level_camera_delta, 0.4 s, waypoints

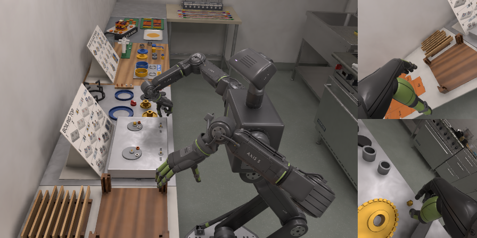R -27 1018 1582, 0 100 -1, 90 0 44, 15, tips 15 26 125, 15 67 125, 6 44 74, -10 40 66, -21 39 60. L 39 706 742, 0 100 0, 100 0 5, 96, tips 15 12 123, 21 -106 124, 4 -106 125, -13 -107 122, -28 -104 102. Base. Camera 1060, 3 55 83, 100 -5 0

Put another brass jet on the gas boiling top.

R505504502500501500501t500500500i499500500m500500500r500500500l500500500 L500500500 B500500500
